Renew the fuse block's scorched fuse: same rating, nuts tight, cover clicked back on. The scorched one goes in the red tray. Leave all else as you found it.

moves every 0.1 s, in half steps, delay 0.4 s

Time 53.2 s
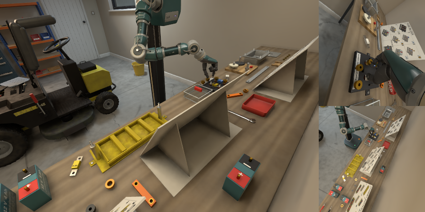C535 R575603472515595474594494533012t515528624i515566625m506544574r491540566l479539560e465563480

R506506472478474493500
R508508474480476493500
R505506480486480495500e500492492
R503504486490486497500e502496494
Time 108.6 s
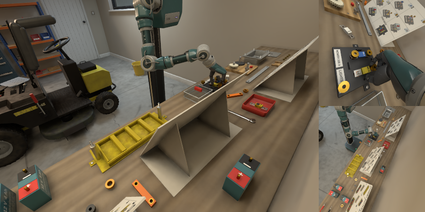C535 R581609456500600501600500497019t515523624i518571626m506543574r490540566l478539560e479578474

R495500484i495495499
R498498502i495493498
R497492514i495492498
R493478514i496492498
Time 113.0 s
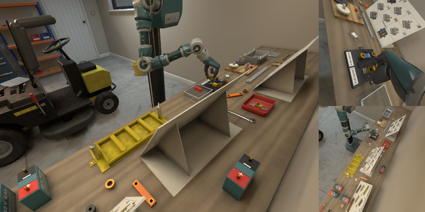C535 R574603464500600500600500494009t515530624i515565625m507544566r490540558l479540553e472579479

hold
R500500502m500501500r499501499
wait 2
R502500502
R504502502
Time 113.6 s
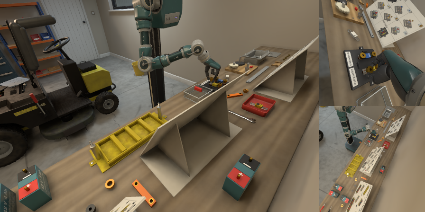C535 R575604464500600500600500494010t515530624i515565625m507545563r490542556l478541551e473579479

R504504502
R502504502
R500504504
R500504504
R500504502
R500506502
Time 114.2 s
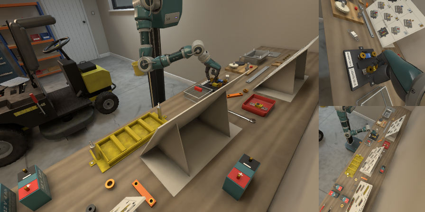C535 R575605464500600500600500494010t515530624i515565625m507545563r490542556l478541551e474580479

R500506502
R500506502t503516495r500501499
R500506502
R500508504
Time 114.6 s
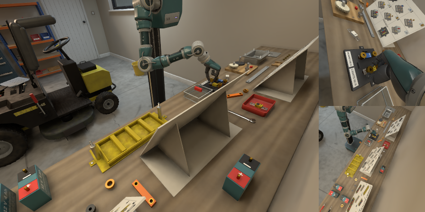C535 R575606464500600500600500494010t515530624i515565625m507545563r490542556l478541551e473580479

R500508504
hold
hold
hold
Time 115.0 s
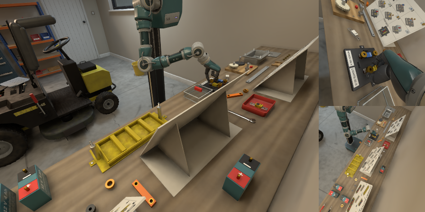C535 R575608464500600500600500494010t516530624i515564625m507545563r490543556l478541551e473580479

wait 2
R502502502t501508498i501493498
Rt500499500i500499500
Ri500501500
R498500502t500499500i500502500
R488498503t500499500i500503500
R476496503t500498500i500503500
R474496492t500497500i500502500e478498501
R475498482
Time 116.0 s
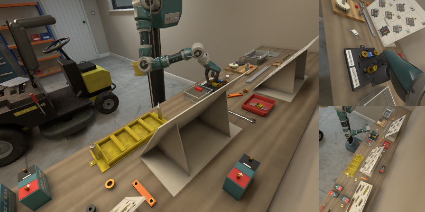C535 R575608464500600500600500494013t515527624i515565625m507545563r490543556l478541551e473580480

R467500484i501493499
R456500497i501491499
R465500518i502489498
R482500535i502490498
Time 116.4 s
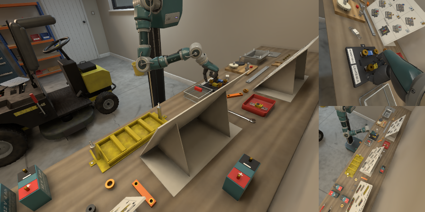C535 R572608464500600500600500495020t515526624i515576626m507545563r490543556l478541551e470580480

R503500542r500500501
R518500539t500499500i500501501m500499504r500499504l500499502
R537500524i500504502m500499506l501498505
R548500503m500500506r500497504l500499504
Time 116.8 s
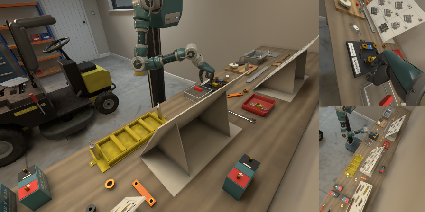C535 R565608462500600500600500494018t515524624i515569625m507545563r490543556l478541551e463579480

R533500482t500499500i499503501m500500506r500499505
R510500467i499503500m500499504r500499505l500500502
R490498463i499502500
R478498467
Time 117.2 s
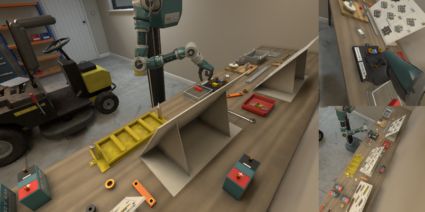C535 R568608469500600500600500494017t515524624i516567625m507544566r490542559l478540553e466580483

R465500482i499495499l501500501
R456502499i500493499
R465502520i501492499
R482500535i501492499l500499501
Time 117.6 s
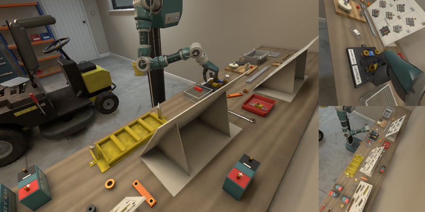C535 R572608463500600500600500495022t515523624i515576626m507543572r490540565l478540557e469579479

R501500544i501494499
R515500545
R536500528
R548500505i500502501
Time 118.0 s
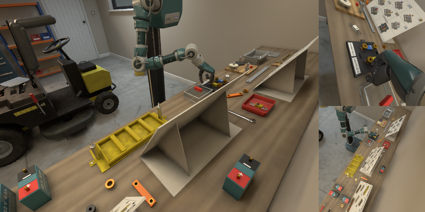C535 R565608461500600500600500494020t515523624i514573625m507543572r490540565l479540558e463579480

R533500482i500504501m499500501e535502492
R508500466i500505501
R490500463i499504501
R480500465
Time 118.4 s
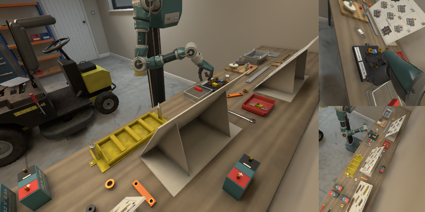C535 R569608469500600500600500494016t515523624i515565624m507543572r490540565l478539559e468580483

R465500480
R454500499i500493499
R463500520i501492499
R482500535i501491498
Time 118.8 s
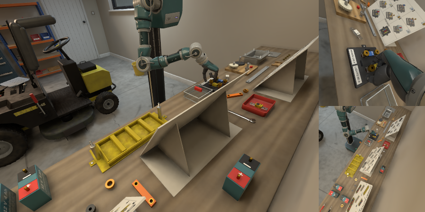C535 R572608464500600500600500495021t515523624i516575626m506543573r490540565l478539559e470580480

R501500544i501493499
R517502545
R536502528
R548502505i500502500
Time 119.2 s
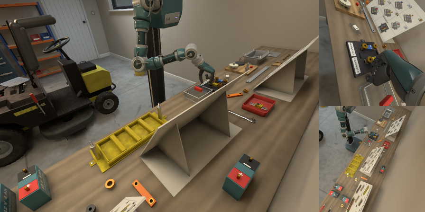C535 R565608461500600500600500494021t515523624i514574626m506543573r490540565l478539559e463579480

R533500482i500504501
R510498467i500505501
R490498463
R478500467i499500500
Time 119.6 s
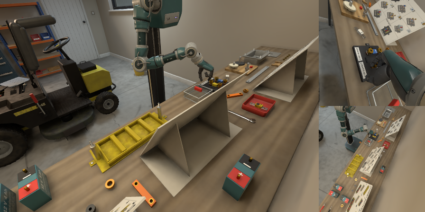C535 R568608469500600500600500494017t515523624i515566625m506543573r490540565l478539559e466580484

R463502482i499496499
R456500499i499493499
R463500520i501491499
R482500535i502490499
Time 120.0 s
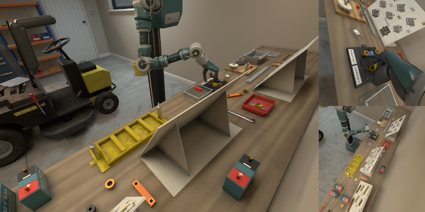C535 R572608464500600500600500495021t515523624i516575626m506543573r490540565l478539559e470580480

R499500546i502492499
R515502545i501497500
R536502528
R548500505i500502500e550508503
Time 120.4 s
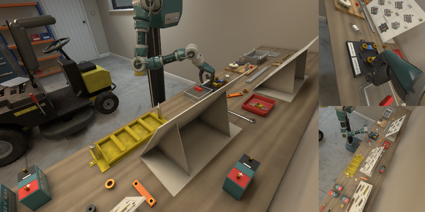C535 R565608461500600499600500494021t515523624i514575625m506543573r490540565l478539559e463579480

R533500484i499504500m500501501r500500501l501500501e534502494
R510500469i499505501
R495498476i499504501
hold
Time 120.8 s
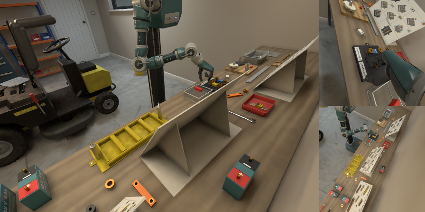C535 R568608469500600500600500494017t515523624i516567625m506543573r490540565l478539559e466580483

Ri499497499
Ri499495499
R496502498i499494499
R491502489i500493499
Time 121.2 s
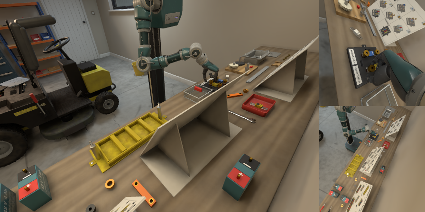C535 R573608465500600500600500495021t515523624i515575626m506544574r490540566l479539559e471580481

R481500479i500492499
R465500484
R454500499i501490499
R463500520i502491499
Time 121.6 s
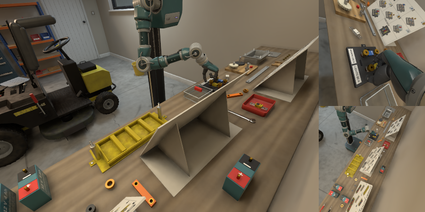C535 R572608465500600500600500495022t515523624i514575626m506544574r490540566l479539559e470580481

R482502535i502491499
R501500542i501498500
R516500539i500503500
R535500524i499505501
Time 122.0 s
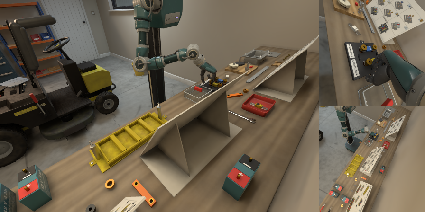C535 R567608461500600500600500494021t515523624i514573625m506544574r490540566l479539559e465579480

R548500505
R535500484
R510500469i499503500
R488500463i499502500
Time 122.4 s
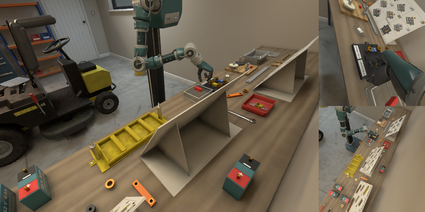C535 R566608468500600500600500494017t515523624i516566625m506544574r490540566l479539559e464580484

R478498467
R465500482i499495499
R456502499i500493499
R465502520i501492499
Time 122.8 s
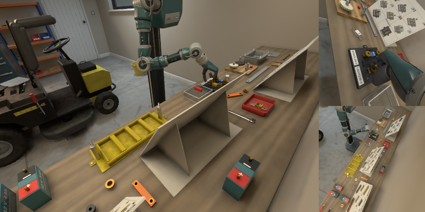C535 R573609466500600500600500495020t515523624i516572626m506544574r490540566l479539559e470580482

R482502535i502490499
R501502546i502492499
R515502545
R536500528i500501500
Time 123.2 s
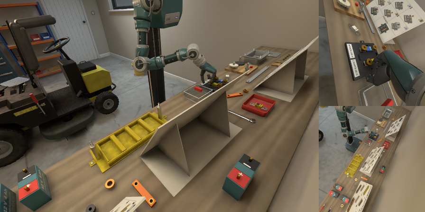C535 R566608461500600500600500494022t515523624i514576626m506544574r490540566l479539559e463579480

R548500505i499503501
R533500484i499504501e536502494
R508500468i499505501
R490500465
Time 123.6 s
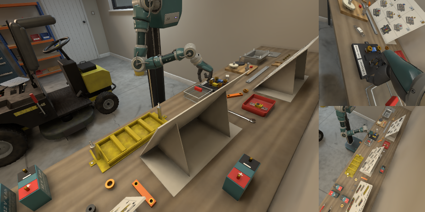C535 R566609468500600500600500494017t515523624i516566624m506544574r490540566l479539559e464580483

R480500465i499500500
R465500480i499495499
R453500489i498491499
R458500503i497484498
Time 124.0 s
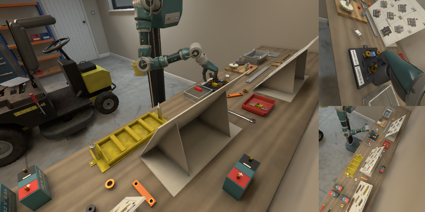C535 R573609466500600500600500495020t515523624i516572626m506544574r490540566l479539559e471581482

R471502520i500477498
R491502546i503476498
R511502557i502483498
R529500544i501495499m500500501
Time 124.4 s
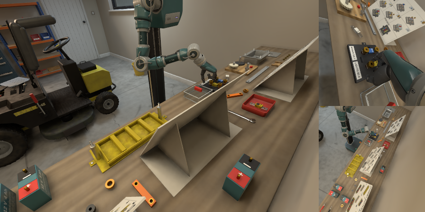C535 R568608463501600500600499496028t515523624i515588626m506544574r490540566l479539559e466579480

R535502522i500505501
R524500507i500508501
Ri499507501
hold
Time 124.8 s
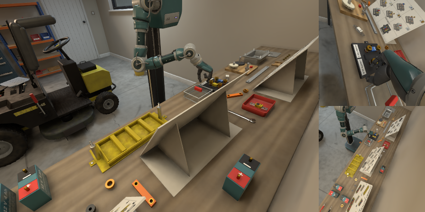C535 R565609468500600500600500494016t515523624i515564624m506544574r490540566l479539559e463580484

hold
R500500494
R501500484
R499500478
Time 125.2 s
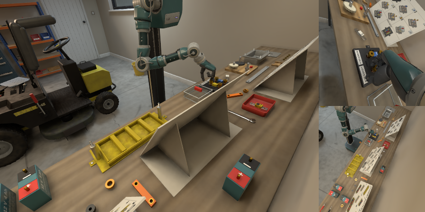C535 R570609470500600500600500494019t515523624i515570625m506544574r490540566l479539559e468581485

R499498478
R498498474
R498500472
R496500474i498499500
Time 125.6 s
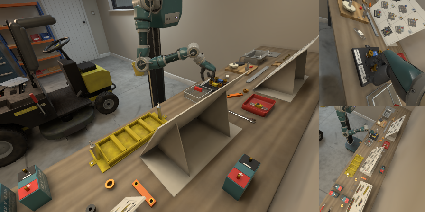C535 R570609469500600500600500495019t515523624i515570625m506544574r490540566l479539559e468581484

Ri498493500
Ri498489499
Ri499486499
Ri499484498
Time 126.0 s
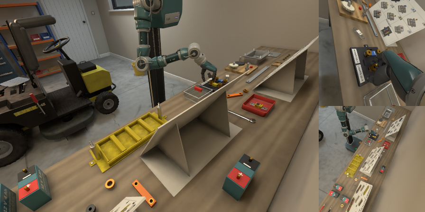C535 R571609466500600500600500496023t515523624i516578626m506544574r490540566l479539559e469580481

Ri500482497
Ri500480497
R504502496i501479496
R520502499i501477496
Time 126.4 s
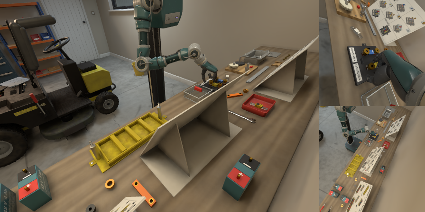C535 R571609465501600501600499495025t515523624i515581626m506544574r490540566l479539559e468580481

R519500513i502478496
R504500530i501482496
R486500537i501488497
R472500532i501491497
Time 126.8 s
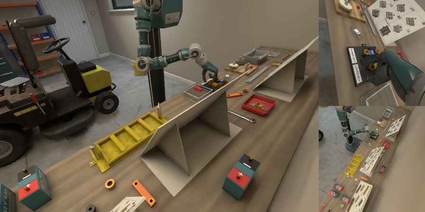C535 R573609465501600500600499495020t515523624i515573625m506544574r490540566l479539559e471580481

R475500517i500499499
Ri499511503
Ri499513503
Ri499511503
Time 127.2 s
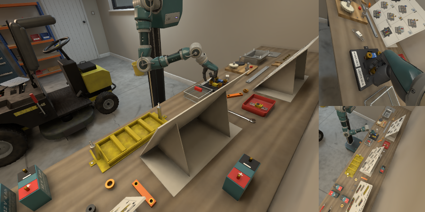C535 R572609469500600500600500494013t515523624i516557622m506544574r490540566l479539559e471581484

hold
hold
R498498494i500501500
R497498484
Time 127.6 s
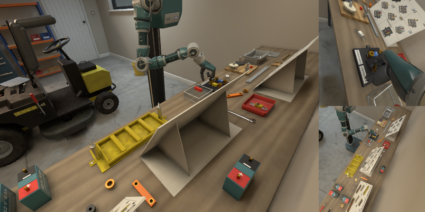C535 R570609470500600500600500494018t515523624i516568625m506544575r490540566l479539559e468581485

R497500478
R497500478
R497500476i498501500
R498500472i498501500
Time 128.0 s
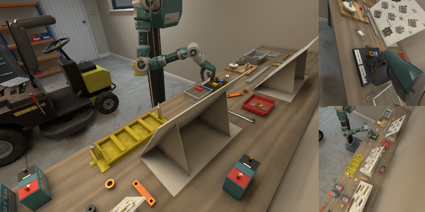C535 R570609470500600500600500494019t515523624i515570626m506544575r490540566l479539559e468581484

R498500474i497500499
Ri497496499
Ri497490499
Ri498487498
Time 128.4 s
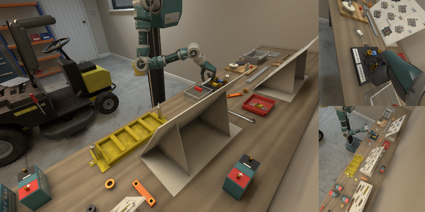C535 R570609467500600501600500496022t515523624i517575626m506544575r490540566l479539559e468580482

Ri498484498
Ri499482498
R494500492i499480497
R506500492i500479497
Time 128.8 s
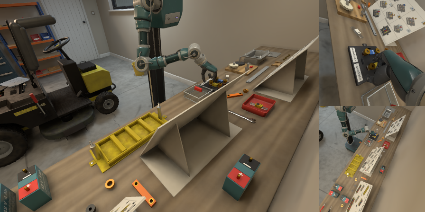C535 R571609465500600501600500496025t515523624i515581626m506544575r490540566l479539559e468580481

R520502497i501478496
R519500511i502479496
R504500530
R486500537
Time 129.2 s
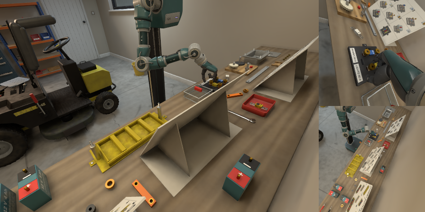C535 R571609465500600501600500496024t515523624i514579626m506544574r490540566l479539559e468580481

R470500528i500492498
R477500515i499503501e479502515
Ri499511503
R502500504i499512503
